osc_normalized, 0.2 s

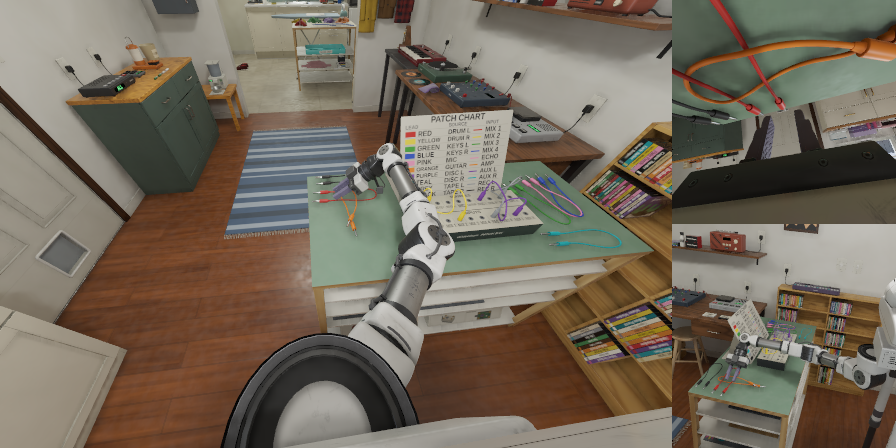R 879 -90 813, 7 75 -66, -100 10 1, 30. Base. Camera 248 -9 1355, 66 -8 -75, -12 -99 0

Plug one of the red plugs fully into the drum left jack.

[0.036, 0.104, -0.080, 0.000, -0.007, 0.019, 0.46, 0.000, 0.000, 0.000]
